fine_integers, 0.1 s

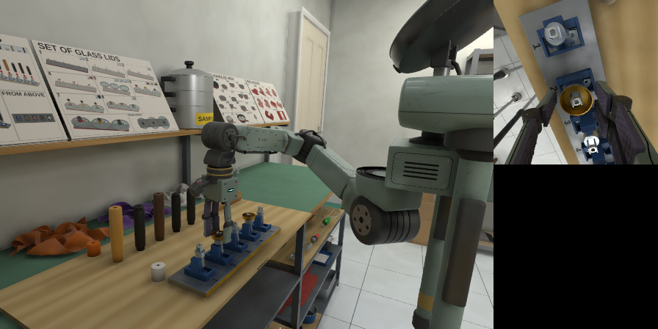R 593 110 107, 0 0 -100, 96 -30 0, 50. Base. Camera 190 706 427, 47 -86 -19, -87 -49 3
59309,11007,10676,25278,18641,-45,4955,0,0,0

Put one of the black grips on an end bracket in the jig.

59299,11013,10685,25281,18666,-60,5648,-4,-15,0
